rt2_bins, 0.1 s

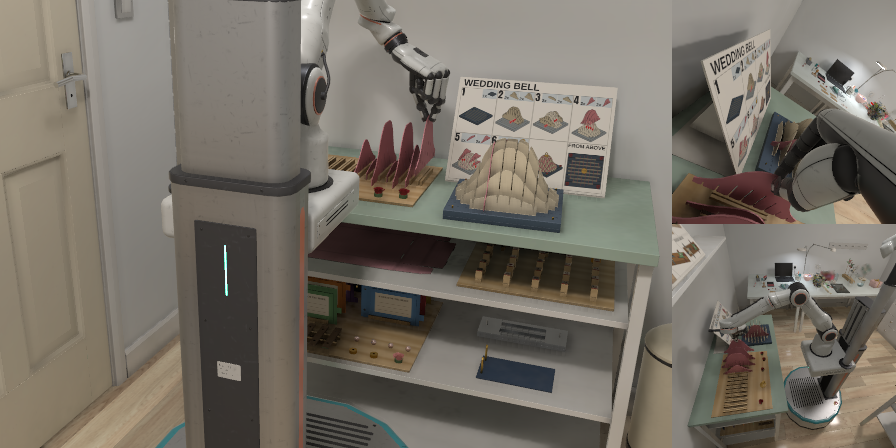R 677 -148 948, 1 -8 -100, -12 -99 7, 0, tips 21 57 176, 23 75 178, 9 62 92, -14 59 82, -31 59 74. Base. Camera -1278 -541 1372, 89 29 -35, 32 -95 2

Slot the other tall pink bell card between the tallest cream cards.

0 128 128 144 128 128 128 255 128 128 128 128 128 128 128 130 128 127 129 127 128 128 127 128 128 128
